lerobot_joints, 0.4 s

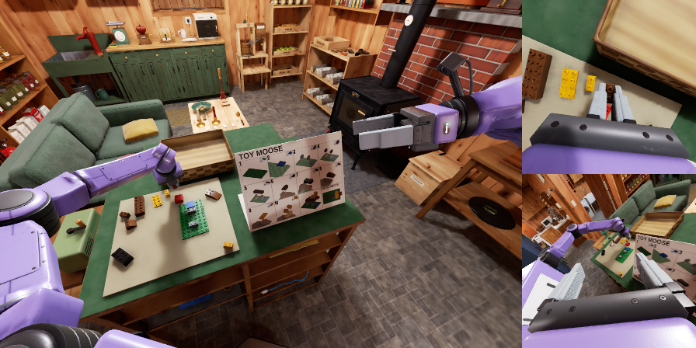R joints 112 60 89 98 140 72 -59, 490 -105 1314, -1 94 -33, 95 -10 -30, 94. L joints 92 63 70 77 54 74 47, 597 498 917, 24 26 -93, 72 -70 -1, 15. Torso joints 803. Base. Camera 131 18 1522, 70 15 -70, 21 -98 0
{"right_j1.pos": 112.2, "right_j2.pos": 60.1, "right_j3.pos": 89.1, "right_j4.pos": 97.9, "right_j5.pos": 140.1, "right_j6.pos": 72.2, "right_j7.pos": -59.4, "right_grip.pos": 100, "left_j1.pos": 91.9, "left_j2.pos": 62.5, "left_j3.pos": 69.5, "left_j4.pos": 77.3, "left_j5.pos": 53.9, "left_j6.pos": 74.1, "left_j7.pos": 46.7, "left_grip.pos": 16, "t1.pos": 802.6, "forward.pos": 0.0, "left.pos": 0.0, "turn_left.pos": 0.0}

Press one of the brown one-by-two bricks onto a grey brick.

{"right_j1.pos": 112.2, "right_j2.pos": 60.1, "right_j3.pos": 89.0, "right_j4.pos": 97.9, "right_j5.pos": 140.1, "right_j6.pos": 72.2, "right_j7.pos": -59.4, "right_grip.pos": 100, "left_j1.pos": 98.1, "left_j2.pos": 71.6, "left_j3.pos": 67.9, "left_j4.pos": 91.6, "left_j5.pos": 61.0, "left_j6.pos": 76.2, "left_j7.pos": 14.5, "left_grip.pos": 0, "t1.pos": 802.6, "forward.pos": 0.0, "left.pos": 0.0, "turn_left.pos": 0.0}
